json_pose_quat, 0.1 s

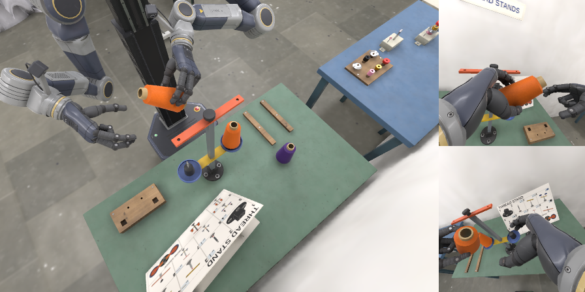R 382 -253 398, 19 82 -54, 95 -29 -11, 80, tips 15 -1 124, 24 94 126, 6 95 125, -10 40 66, -21 39 60. L 394 -116 419, 29 -79 -54, -93 -11 -34, 53, tips 15 -13 124, 24 -80 125, 6 -82 125, -10 -43 56, -22 -41 51. Base. Camera 767 -222 900, -33 23 -92, 61 79 -1
{"right": {"position": [0.382, -0.253, 0.398], "rotation": [0.322, -0.719, -0.502, -0.357], "gripper": 0.080, "thumb": [0.015, -0.001, 0.124], "index": [0.024, 0.094, 0.126], "middle": [0.006, 0.095, 0.125], "ring": [-0.010, 0.040, 0.066], "little": [-0.021, 0.039, 0.060]}, "left": {"position": [0.394, -0.116, 0.419], "rotation": [0.187, 0.601, -0.639, 0.441], "gripper": 0.053, "thumb": [0.015, -0.013, 0.124], "index": [0.024, -0.080, 0.125], "middle": [0.006, -0.082, 0.125], "ring": [-0.010, -0.043, 0.056], "little": [-0.022, -0.041, 0.051]}, "base": [0.000, 0.000, 0.000]}

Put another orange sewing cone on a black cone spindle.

{"right": {"position": [0.386, -0.224, 0.417], "rotation": [0.346, -0.699, -0.509, -0.364]}, "left": {"position": [0.395, -0.094, 0.419], "rotation": [0.248, 0.614, -0.592, 0.458], "gripper": 0.038, "thumb": [0.017, -0.054, 0.112], "index": [0.022, -0.060, 0.122], "middle": [0.005, -0.059, 0.119], "little": [-0.021, -0.041, 0.052]}}
